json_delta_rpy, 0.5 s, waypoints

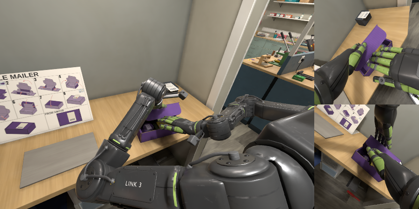R 365 125 969, 19 16 -97, 93 27 23, 27, tips 56 104 74, 27 143 97, 5 148 107, -18 145 98, -40 123 85. L 444 171 1015, -14 -3 -99, -92 37 12, 31, tips 55 -104 74, 26 -146 93, 4 -153 102, -18 -145 98, -39 -123 85. Base. Camera 8 404 1454, 73 -37 -58, -39 -91 10

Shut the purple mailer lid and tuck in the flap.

{"right": {"position": {"x": -8.6, "y": 0.0, "z": 7.8}, "rotation": {"roll": 0.1, "pitch": -0.3, "yaw": -0.1}, "grip": 0.33, "thumb": {"thumb_x": 0.0, "thumb_y": 0.3, "thumb_z": 0.2}, "index": {"index_x": -0.1, "index_y": -0.6, "index_z": 0.6}, "middle": {"middle_x": -1.5, "middle_y": 12.5, "middle_z": -13.0}, "ring": {"ring_x": 0.0, "ring_y": -0.8, "ring_z": -0.4}, "little": {"little_x": 0.4, "little_y": 0.0, "little_z": 0.6}}, "left": {"position": {"x": -7.4, "y": -5.8, "z": -8.7}, "rotation": {"roll": 0.6, "pitch": 1.0, "yaw": 3.1}, "grip": 0.16, "thumb": {"thumb_x": 0.0, "thumb_y": -0.3, "thumb_z": 0.1}, "index": {"index_x": 2.8, "index_y": 9.2, "index_z": 10.2}, "middle": {"middle_x": 0.0, "middle_y": 0.4, "middle_z": 0.4}, "ring": {"ring_x": 0.1, "ring_y": -0.5, "ring_z": -0.4}, "little": {"little_x": 0.0, "little_y": -0.1, "little_z": -0.1}}}
